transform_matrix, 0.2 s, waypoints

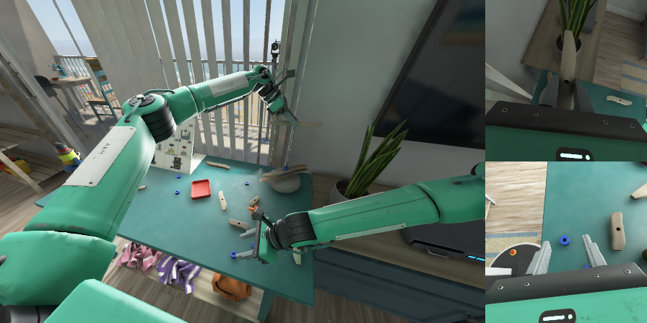R 399 102 67, -9 72 -69, 99 13 0, 52. L 795 11 336, 8 -71 -70, -99 -12 1, 24. Base. Head 17 36. Camera 166 26 599, 76 24 -61, 29 -96 -1
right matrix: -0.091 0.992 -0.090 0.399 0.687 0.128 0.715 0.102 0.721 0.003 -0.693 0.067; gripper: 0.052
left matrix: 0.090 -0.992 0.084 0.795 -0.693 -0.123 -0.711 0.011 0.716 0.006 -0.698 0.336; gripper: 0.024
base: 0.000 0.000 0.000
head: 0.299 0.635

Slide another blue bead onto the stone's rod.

right matrix: -0.091 0.991 -0.093 0.398 0.686 0.130 0.716 0.102 0.722 0.001 -0.692 0.067; gripper: 0.053
left matrix: 0.088 -0.993 0.082 0.795 -0.694 -0.120 -0.710 0.010 0.715 0.005 -0.700 0.332; gripper: 0.000
